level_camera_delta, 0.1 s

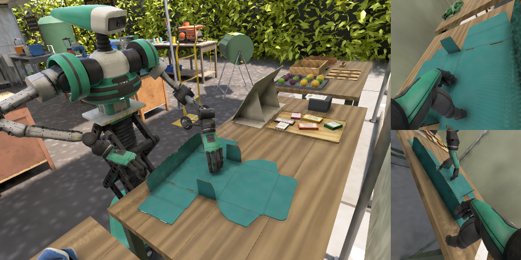R -293 555 715, 17 98 -11, 98 -18 -3, 57, tips 15 11 124, 21 84 125, 4 83 125, -12 83 121, -27 84 109. L 11 601 822, 0 100 0, -14 0 99, 78, tips 13 -3 125, 21 -95 126, 3 -96 125, -12 -97 122, -27 -96 107. Base. Camera 618, -4 46 89, 100 9 0

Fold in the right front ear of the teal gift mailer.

R507519497500505499484t501516498i500490499m500496499r500497500l500498500 L498511504500500501504t502503500i500500500m500500500r500500500l500498499 B500500500
